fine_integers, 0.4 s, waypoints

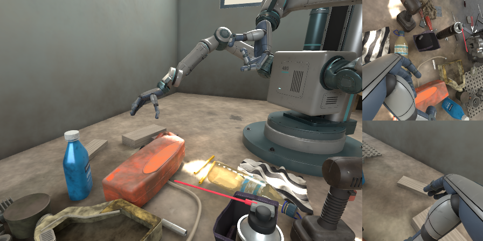R 728 -193 169, 25 36 -90, 90 -42 9, 93, tips 15 -10 122, 21 104 119, 4 105 123, -12 106 119, -28 101 98. L 519 170 422, 91 -11 -39, 29 -50 82, 37, tips 15 -9 114, 15 -86 115, 7 -37 87, -9 -32 78, -18 -32 70. Camera 841 661 426, -30 -90 -32, -95 31 2
72761,-19276,16866,-24384,-15920,-6224,9310,1496,-1028,12184,2099,10395,11884,411,10537,12287,-1216,10592,11949,-2813,10134,9850,51859,16971,42206,19442,10207,11953,3749,1474,-879,11429,1493,-8592,11541,651,-3664,8673,-862,-3157,7794,-1806,-3193,7012

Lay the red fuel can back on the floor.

62644,-12542,12702,-27632,-12817,-5452,9310,1502,-1012,12160,2099,10448,11878,416,10500,12282,-1254,10658,11936,-2810,10141,9866,51865,16949,42206,19439,10204,11952,3731,1553,-820,11440,1490,-8626,11531,572,-3648,8621,-878,-3106,7693,-1801,-3177,6993
